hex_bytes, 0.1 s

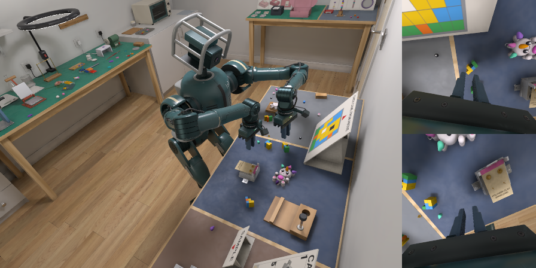R 126 774 802, 0 100 -1, -71 -1 -71, 17. L 295 770 850, 8 99 -7, -76 1 -65, 17. Base. Camera 859, -8 64 76, 99 13 0

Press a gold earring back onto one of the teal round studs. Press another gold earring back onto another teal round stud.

7E56D17FC800800800D7F8116D68058038297D5D7B800800800
